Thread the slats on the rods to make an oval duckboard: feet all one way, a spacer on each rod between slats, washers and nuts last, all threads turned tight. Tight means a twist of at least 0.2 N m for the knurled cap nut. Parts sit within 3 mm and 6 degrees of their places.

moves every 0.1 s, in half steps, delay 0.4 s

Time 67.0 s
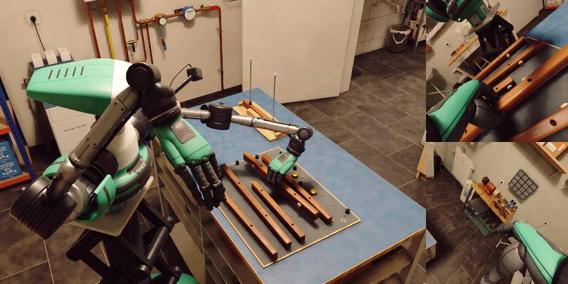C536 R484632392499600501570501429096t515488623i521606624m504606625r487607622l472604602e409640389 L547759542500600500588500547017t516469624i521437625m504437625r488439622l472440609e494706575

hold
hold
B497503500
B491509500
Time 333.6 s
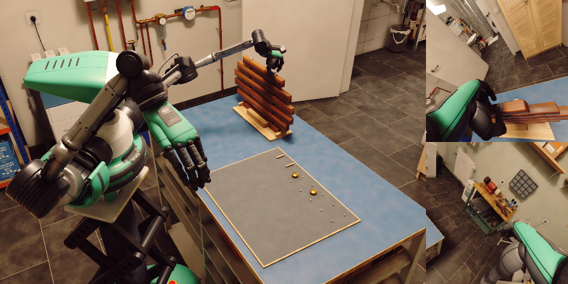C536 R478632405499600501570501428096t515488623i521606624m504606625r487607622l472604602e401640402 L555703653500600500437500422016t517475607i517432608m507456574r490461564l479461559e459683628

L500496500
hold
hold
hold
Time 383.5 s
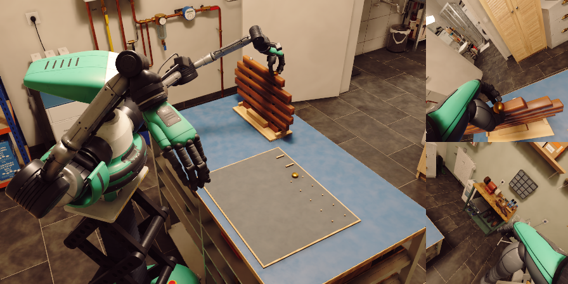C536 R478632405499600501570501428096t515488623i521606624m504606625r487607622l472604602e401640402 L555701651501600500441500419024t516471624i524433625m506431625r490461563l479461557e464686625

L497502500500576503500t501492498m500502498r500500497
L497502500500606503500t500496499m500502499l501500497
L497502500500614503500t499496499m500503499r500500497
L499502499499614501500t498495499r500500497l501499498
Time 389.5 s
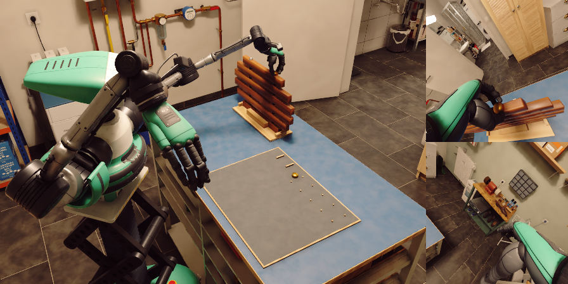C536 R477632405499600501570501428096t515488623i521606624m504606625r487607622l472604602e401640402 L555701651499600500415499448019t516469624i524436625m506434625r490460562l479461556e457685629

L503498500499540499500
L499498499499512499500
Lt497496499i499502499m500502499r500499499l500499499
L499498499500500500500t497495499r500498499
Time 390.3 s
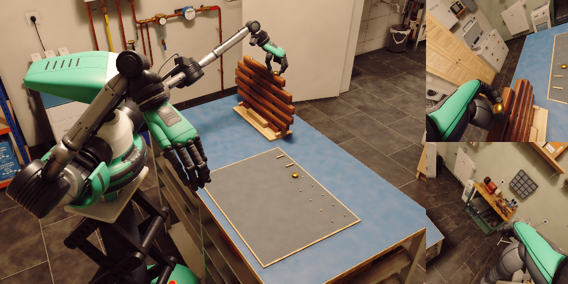C536 R477632405499600501570501428096t515488623i521606624m504606625r487607622l472604602e401640402 L555701651500600500403500523019t516469624i524436625m506434625r490458557l478459552e464684625

L500500500500496500500t500501500i500499500m500499500
L500500500500470500500e466502520
L499502499499430499500t500502500i500498500m500498500
L497504497499402499500i500497500m500497500
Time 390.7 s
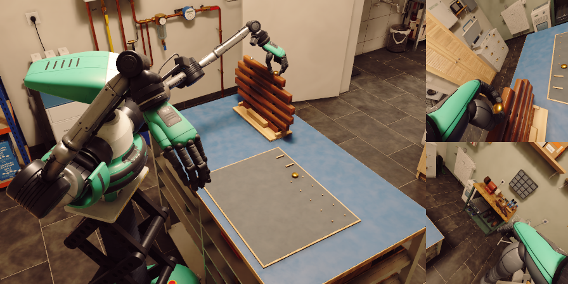C536 R478632405499600501570501428096t515488623i521606624m504606625r487607622l472604602e401640402 L555701651499600500402499522019t516469624i523436625m506434625r490458556l478459552e465684624

L499502496499392499500t500501500i500498500m500499500
L503498497499388499500t500501500m500501500
L504498499500388497500t500502500m500501500r500501504l501502502
L506496500500386497500t500497500i500503500m500504500r500502510l501502508
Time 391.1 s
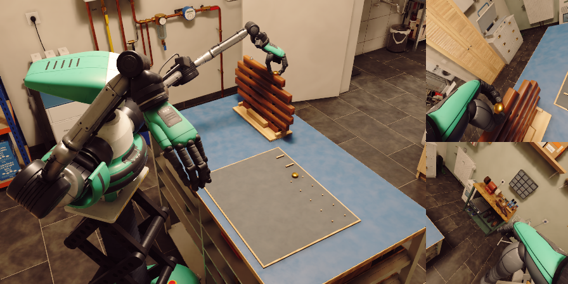C536 R477632405499600501570501428096t515488623i521606624m504606625r487607622l472604602e402640402 L555701651499600500402499480024t515472624i524434625m506432625r490458556l478459552e456684630

L501496501499386499500m500504500r500502509
L500496500500410500500m500504500
Lt500499500i500498501m500499500
L499500499501514501500t501495499i500501500m500501499r500500499l500500499e489496511
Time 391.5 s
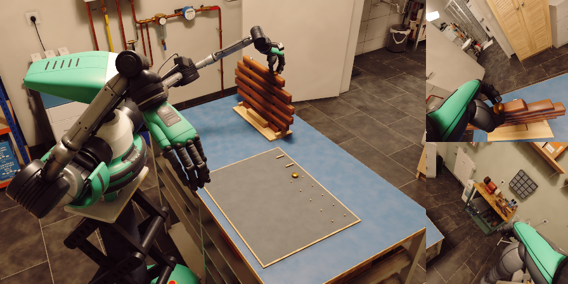C536 R478632405499600501570501428096t515488623i521606624m504606625r487607622l472604602e401640402 L556701651501600500446500416024t515472624i524434625m506433625r490459561l479461555e463686625

L497502500500568503500t501491497i499503499m500504498r500500497l500500497
L494502500500600503500l501500497
L496502499500612503500t499492498i500504499m500505499r500500497
L499502499499616501500i500504499r500500497l501499498
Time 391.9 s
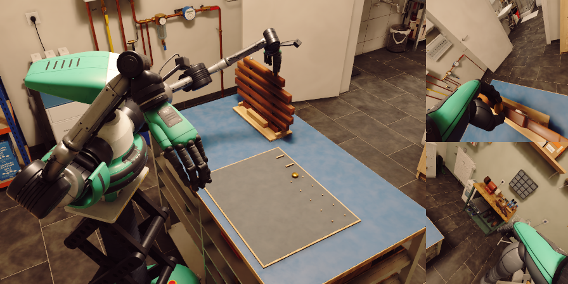C536 R478632405499600501570501428096t515488623i521606624m504606625r487607622l472604602e401640402 L556701651501600500477500403022t515471624i524435625m506434625r490460566l479461559e471686619

L501500499499616501500r500500497l500500498
L503500500499614501500r500500497l500500498
L503498503500610500500t498492498r500500497l500500498
L503498503499588499500
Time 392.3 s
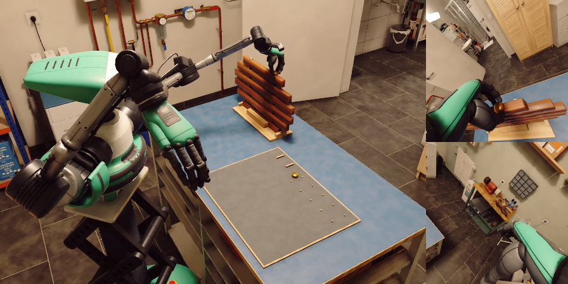C536 R477632406499600501570501428096t515488623i521606624m504606625r487607622l472604602e401640402 L555701651499600500417500444018t517469624i524436625m506435625r490460562l479461556e457685629

L501498501500548497500t497493498m500505498r500499498l500499498
L499498499501516499500t496495499i500501500l500499498
Lt495497499m500504499
Lt495495499r499499499l500499499
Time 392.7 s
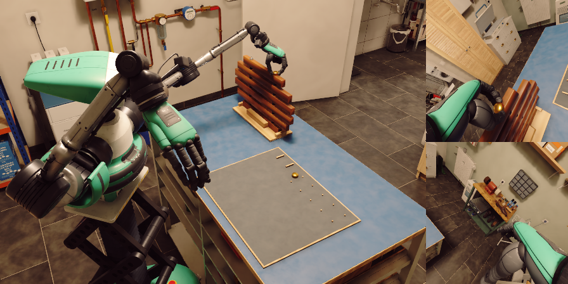C536 R478632405499600501570501428096t515488623i521606624m504606625r487607622l472604602e401640402 L556701651499600499401499515017t517468624i524437625m506435625r490460559l479460553e463685626

Lt496494498
Lt497493498m500505498r499499499
Lr500499499
L499498501t496493498i499502500
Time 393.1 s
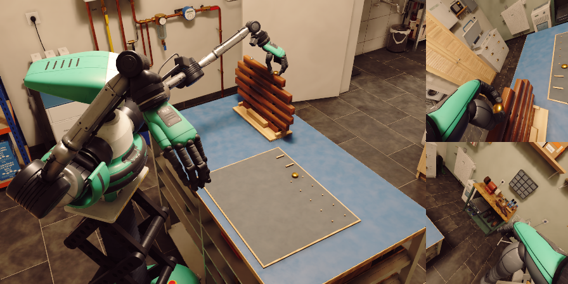C536 R477632405499600501570501428096t515488623i521606624m504606625r487607622l472604602e401640402 L555701651500600500403500522018t516469624i524437625m506435626r490459557l479459551e464684625

Lr500499499
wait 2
L499498501500498500500t498496499i500501500m500503499
L499500501500490500500t500499500i501500500m500501500
L499500501499454501500t500501500i500499500m500499500
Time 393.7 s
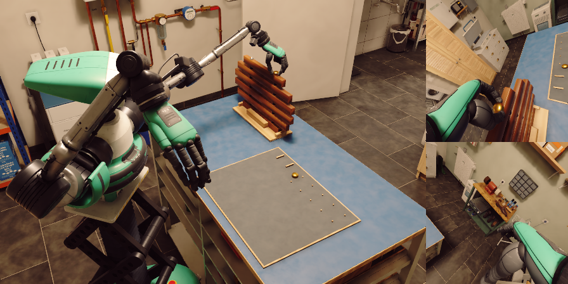C536 R478632405499600501570501428096t515488623i521606624m504606625r487607622l472604602e401640402 L555701651500600500403500522018t516468624i523437625m506434625r490457556l478458551e464684625

L497502500497418500500t500502500i500498500m500498500
L497502497499396499500t500502500i499497500m500498500
L499500496499390499500t500502500i500497500m500497500e486496509
L503498497499388499500t500502500m500499500
L504496499500386497500t499498500i500503500m500504499r500502510l501502509
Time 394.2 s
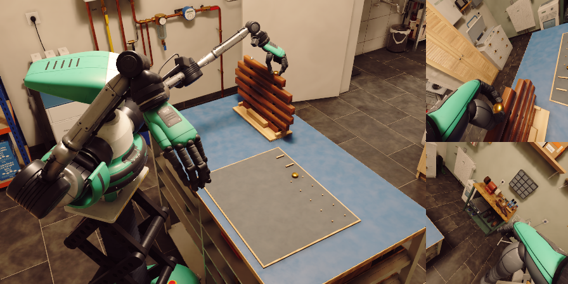C536 R478632405499600501570501428096t515488623i521606624m504606625r487607622l472604602e402640402 L555701652499600500400499500020t516469624i524435625m506433626r490457556l478458551e458685629

L506498497500386497500t499497500i500505500m500506499
L504496499500392497500i500505500m500506500
L500496497500428500500t500497499i500501499m500500499l500500501
L497498497500478503500t502492498i500501499m500501499r500500498l500500498
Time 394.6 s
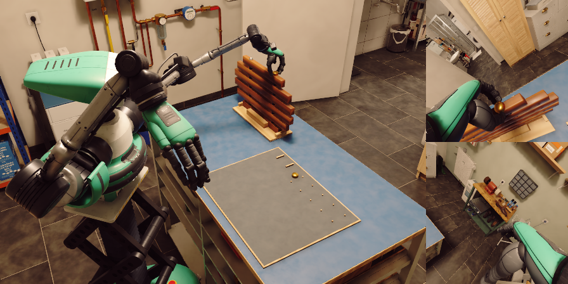C536 R477632405499600501570501428096t515488623i521606624m504606625r487607622l472604602e401640402 L555701652500600499429499430025t516472624i524432625m506431626r490458556l478459551e461686627

L499500499500538503500t502490497i499502499m500503498r500500497
L497502500500584503500i499503499r500500497l501500497
L496502499500608503500i499506499m500505498r500500497
L497502497500614503500m500504499r500500497l501500498
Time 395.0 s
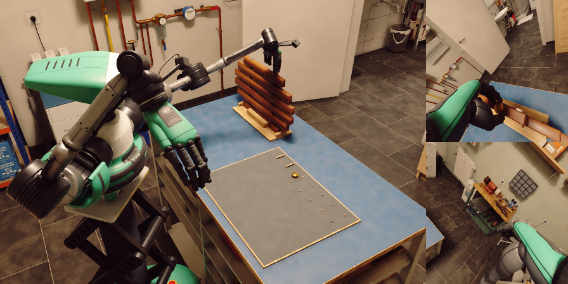C536 R478632405499600501570501428096t515488623i521606624m504606625r487607622l472604602e401640402 L555701651501600500483500402021t514471624i524435625m506435625r490459566l479461559e472686618

L500500497499616501500t498493498m500502499r500500497l500500498
L503500497499614501500t497493498r500500497l500500498
L503498500499612499500e513494496
L504496501499606499500t496495499i500504498m501501500r500499497l500499498
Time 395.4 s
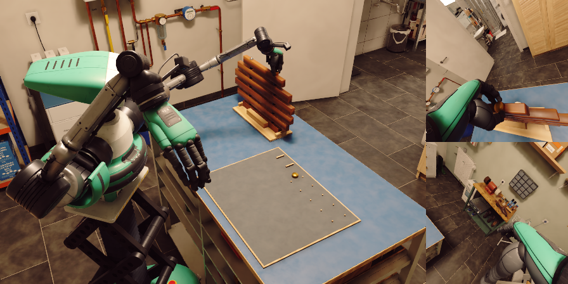C536 R477632406499600501570501428096t515488623i521606624m504606625r487607622l472604602e401640402 L555701652499600500431500427018t518468624i523434626m506436624r490460562l479461556e459686628

L503496500500574497500t496495499m501500501r500499498
L501498496501534499500r500499499
Li500501500m500502499r500498499l500499499
Lt498494498m500504498
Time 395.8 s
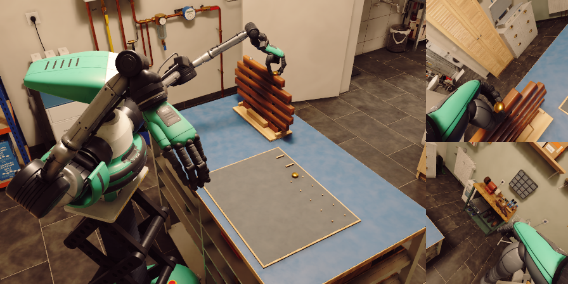C536 R477632406499600501570501428096t515488623i521606624m504606625r487607622l472604602e401640402 L555701652499600500400499498019t518469624i523434626m506437624r490460559l479460554e461684627

L499498501500500500500t499493498
Lt499492498i499502500
Lt499495499m500503499
L499498501500498500500t500499500i500501500m500501500
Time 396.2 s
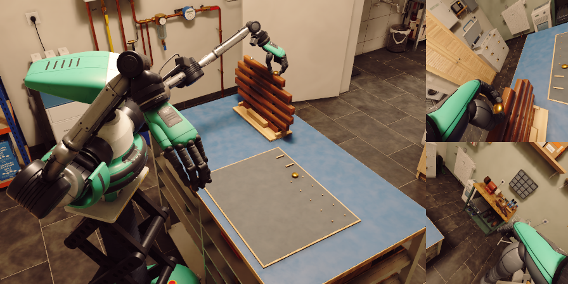C536 R478632405499600501570501428096t515488623i521606624m504606625r487607622l472604602e401640402 L555701651500600500403500522019t515469624i524437625m506435625r490458557l478459552e464684625

L499500501500480500500t500501500i501499500m500499500
L497500500500442500500t500502500i500498500m500498500
L497502497499410499500t500502500i500497500m500498500
L499502496499394499500t500502500m500498500
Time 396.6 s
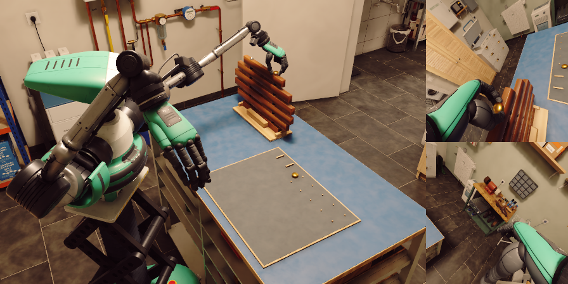C536 R478632405499600501570501428096t515488623i521606624m504606625r487607622l472604602e401640402 L555701651500600500402500522019t516469624i523436625m506434625r490457557l478459552e464684625

L501500496499388499500m500499500
L503498497499386499500
L504496499500386497500t499497500i500503500m500504500r500503509l501502508e561512461
L503496500500386497500i500504500m500505500
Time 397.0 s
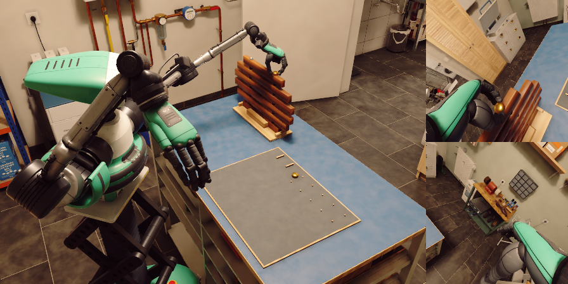C536 R477632406499600501570501428096t515488623i521606624m504606625r487607622l472604602e401640402 L555701652500600500403500477024t516472624i524434625m506432625r490457557l478459552e456684630

L503494500499400499500i500504500m500505500
L500498497500442500500t501497499i499500500m500500499l500500501
L499498499501496501500t502492497i499501499m500501498r500499498l500500498
L497502500501554504500t502490497i499502499m500503498r500500497
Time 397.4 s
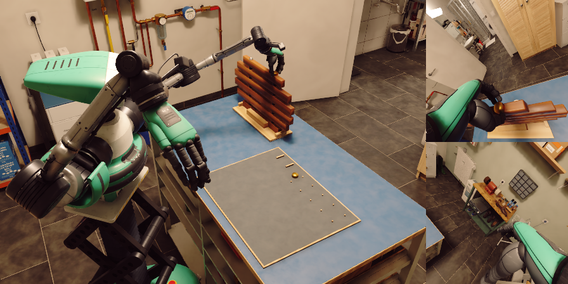C536 R478632405499600501570501428096t515488623i521606624m504606625r487607622l472604602e401640402 L555701652501600500450500414023t515471624i524435625m506433625r490460561l479460556e466686623

L497502500500592503500t501492498i500504499l501500497
L496502499500610503500i500505499m500505499r500500497
L497500497499614501500i499506498m500503499r500500497l501500498
L500500497499616501500t498494499r500500497l500500498
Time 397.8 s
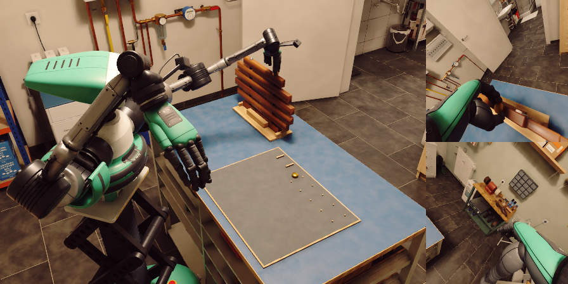C536 R478632405499600501570501428096t515488623i521606624m504606625r487607622l472604602e401640402 L556701651501600500475500403020t515469624i523435625m506434625r490460564l479461558e469687621

L503498497499614501500
L501496504500612500500t495493498i500504499r500500497l500500498
L503496506499600499500
L501498504499562499500t496492498i500501501m500505499r499499498l500499498
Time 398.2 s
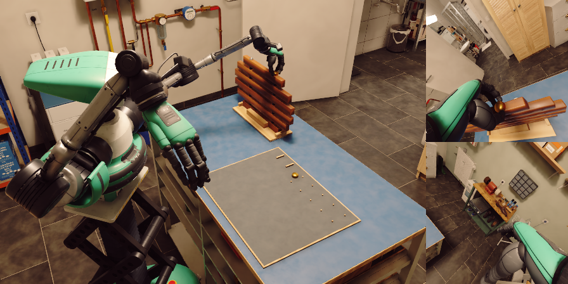C536 R477631406499600501570501428096t515488623i521606624m504606625r487607622l472604602e401640402 L555701651499600500415499447018t518469624i524436625m506436624r491460561l479461555e456685630

hold
L497498500501504499500t496496499m500503499
Li500503499m500504499r500498499l500499499
L499498501500500500500t496495498m500505498
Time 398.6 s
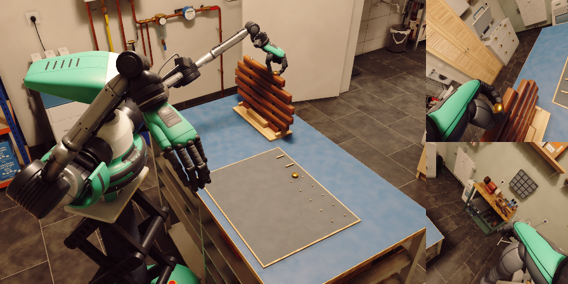C536 R478632405499600501570501428096t515488623i521606624m504606625r487607622l472604602e401640402 L556701651499600499402500518018t517468624i524437624m506435625r491460558l479461553e465685624

Lt496493498i500503499l500499499
Lr500499499
Lt495493498
L497498500t497495499m500503499
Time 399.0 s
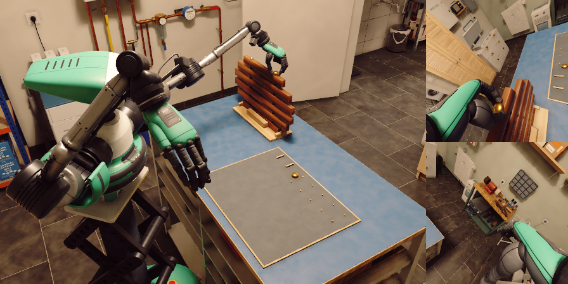C536 R477632405499600501570501428096t515488623i521606624m504606625r487607622l472604602e401640402 L555701651500600500403500523018t517469624i524436625m506435625r490459557l478459552e465685624

L497498500500498500500t499499500i500501500m500501500
L499500501500486500500t500501500i500499500m500499500r500500501e482498513
L500502500500450500500t500501500i500498500m500499500
L499502499499416499500t500502500i500498500m500498500
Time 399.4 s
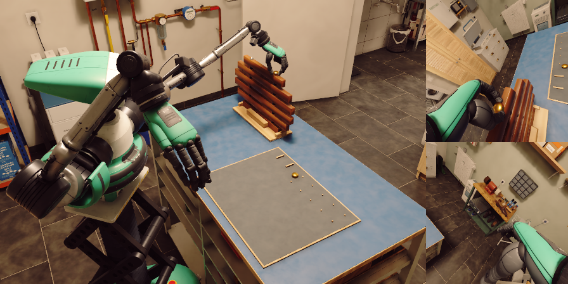C536 R478632405499600501570501428096t515488623i521606624m504606625r487607622l472604602e401640402 L555701651500600500403500522018t516468624i524436625m506435625r490457556l478458551e465685624

L499502496499396499500t500502500i500497500m500497500
L499500496497390497500t500502500
L503498497499388499500m500500499
L504498499499386499500t499497500i499503500m500503500r500502509l501503509
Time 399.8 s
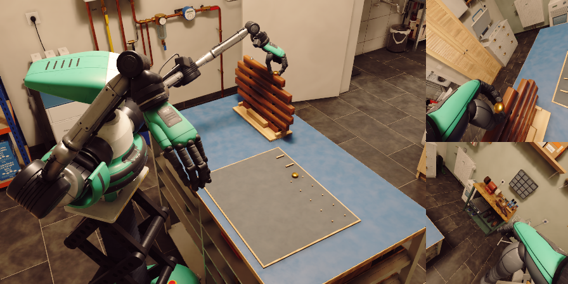C536 R478632405499600501570501428096t515488623i521606624m504606625r487607622l472604602e402640402 L555701652499600500401499490022t516470624i524435625m506433625r490457557l478458551e457684629

L504496499500386497500i499505500m500505500
L503496500501394499500t499497500
L501496499501432501500i500501500m500500499
L500498497500482503500t501493498i500502499m500501499l500499499
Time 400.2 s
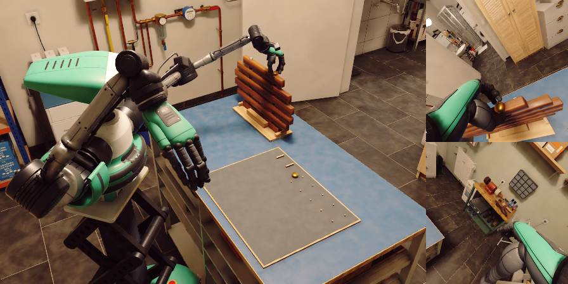C536 R477632405499600501570501428096t515488623i521606624m504606625r487607622l472604602e401640402 L555701652500600499438499422024t516472624i524433625m506432625r490458559l478460553e462686626

L497500497500542503500t502489497i500504499m500503499r500500497l501500497e463498531
L497502500500588503500m500504499l501500497
L494502500500610503500i499506498m500505498r500500497l501500497
L496502499499614501500i499507498m500504499r500500497l501500497
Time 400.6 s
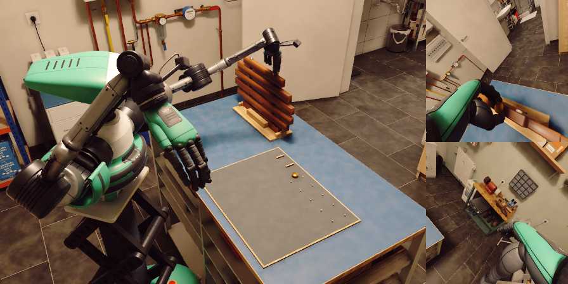C536 R478632405499600501570501428096t515488623i521606624m504606625r487607622l472604602e401640402 L556701651500600500481500402021t515470625i524435626m506434625r490459566l479461560e473687617

L500500497499614501500t498492498
L503500497500614500500t496492498r500500497l500500498
L503498503500612500500
L501496507499606499500t494492497i499503499r500499497l500499498
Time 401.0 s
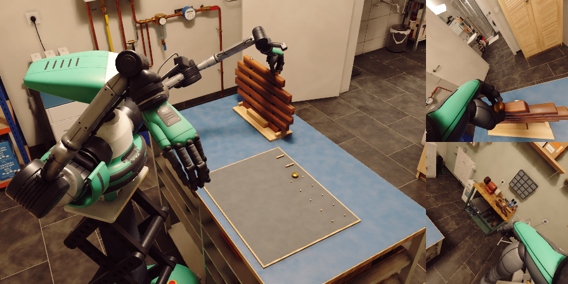C536 R477632406499600501570501428096t515488623i521606624m504606625r487607622l472604602e401640402 L555701652499600500423499436017t519468624i524435625m506437624r490460562l480461556e459685628

L501496504499572499500
L499498501499532499500t492494498m500506498l500499498
Lt494495499i500502500r499499498
Lt494494498l500499499
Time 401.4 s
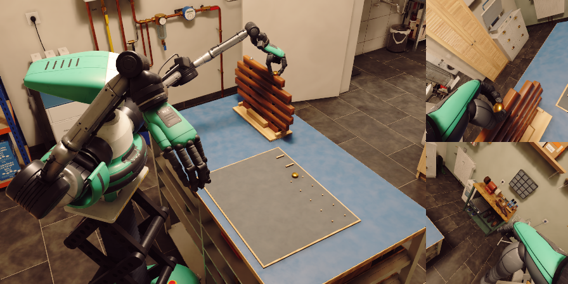C536 R477632405499600501570501428096t515488623i521606624m504606625r487607622l472604602e401640402 L555701651499600500400499509015t521467624i524438625m506434625r491459559l479461553e462685626

Li500503499r499499499
Lr500498499
Lt496495498m500505498r500499499l500499500
L499498501500496500500t498498499i500501500m500502499r500501500
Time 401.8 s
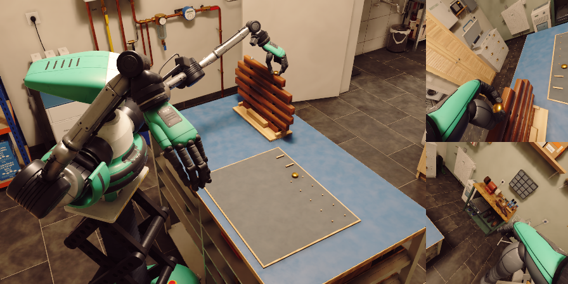C536 R478632405499600501570501428096t515488623i521606624m504606625r487607622l472604602e401640402 L555701651500600500403500523017t517467624i524437625m506434626r490458556l479460551e465684624

L497498500500492500500t500501500i500499500m500499500l500501500
L497498500500488500500t500501500i500498500m500498500l500501500
L499500501500480500500t500501500i500498500m500498500
L500502500499452499500t500502500i500497500m500498500
